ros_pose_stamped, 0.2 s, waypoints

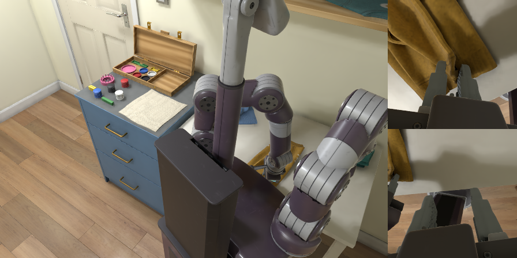R 335 -119 923, -5 20 -98, 26 -94 -21, 46. L 286 66 797, 23 26 -94, -62 -71 -35, 18. Base. Camera -410 -323 1751, 46 57 -68, 78 -63 0
right_pose: {position: {x: 0.3346, y: -0.1189, z: 0.9229}, orientation: {x: -0.986, y: -0.133, z: 0.011, w: 0.103}}
right_gripper: {position: 0.0464}
left_pose: {position: {x: 0.2862, y: 0.0656, z: 0.7969}, orientation: {x: -0.922, y: 0.346, z: -0.061, w: 0.165}}
left_gripper: {position: 0.0180}
base: {forward: 0.0000, left: 0.0000, turn_left: 0.000}

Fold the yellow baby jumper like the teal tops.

left_pose: {position: {x: 0.2832, y: 0.0616, z: 0.8115}, orientation: {x: -0.933, y: 0.327, z: -0.053, w: 0.142}}
left_gripper: {position: 0.0220}
